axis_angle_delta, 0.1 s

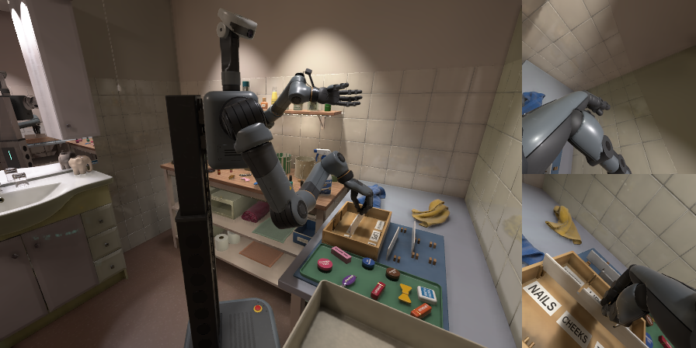R 542 -88 117, 6 -5 -100, 82 -56 8, 0, tips 16 41 123, 24 52 125, 6 51 124, -13 52 121. L 531 66 568, 59 -79 14, -79 -54 30, 96, tips 17 13 122, 29 -106 123, 6 -107 125, -18 -107 121. Base. Camera 32 -875 552, 13 94 -32, 99 -14 -1

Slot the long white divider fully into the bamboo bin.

right position: -0.1 -0.1 -0.8; rotation: -0.03 1.00 -0.03 0.3; thumb: 0.1 0.5 -0.1; index: 0.0 -0.4 -0.1; middle: 0.0 0.0 0.0; ring: 0.0 -0.4 0.0
left position: 0.0 0.0 0.0; rotation: -0.12 0.98 0.15 0.1
base: 0.0 0.0 0.0
